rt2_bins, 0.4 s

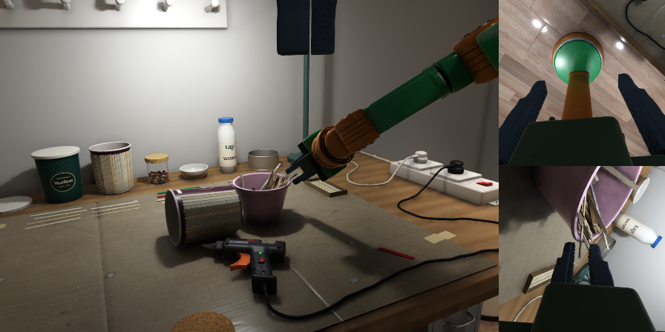R 402 -509 853, 58 -61 -54, 62 -10 78, 15. L 274 -56 1101, 0 0 -100, 0 -100 0, 80. Camera 216 207 1089, 36 -89 -28, -93 -36 -3

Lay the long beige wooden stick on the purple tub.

0 128 128 128 128 128 128 255 128 128 128 128 128 128 0
